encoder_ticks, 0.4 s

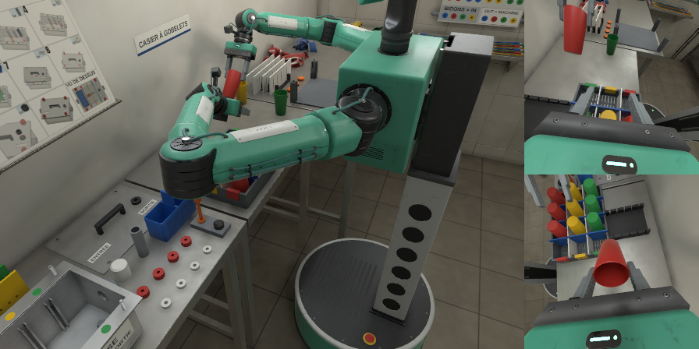R joints 85 39 -72 94 -71 77 -39, 619 -91 1078, -3 57 -82, 100 5 0, 58. L joints 102 60 -105 121 -48 38 -48, 492 107 1060, 3 -83 -56, -100 -4 1, 64. Torso joints 620. Base. Camera -105 993 1618, 40 -68 -61, -88 -48 -4
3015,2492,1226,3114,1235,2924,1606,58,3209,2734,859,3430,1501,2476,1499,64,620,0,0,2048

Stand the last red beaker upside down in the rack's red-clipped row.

2923,2549,1287,3230,1317,2757,1600,48,3030,2776,1012,3418,1714,2430,1261,64,618,0,0,2048
